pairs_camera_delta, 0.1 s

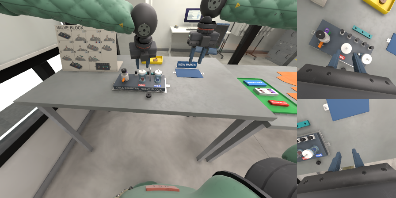R 233 -191 495, 0 72 69, 100 5 -6, 34. L -31 -173 512, -8 37 93, 98 -13 13, 38. Camera 1228, 0 -72 -69

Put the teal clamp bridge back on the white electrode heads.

R: position x=+0 y=+0 z=+1 | L: position x=+12 y=-27 z=+25 rotation rx=-5.1 ry=-9.8 rz=-11.4
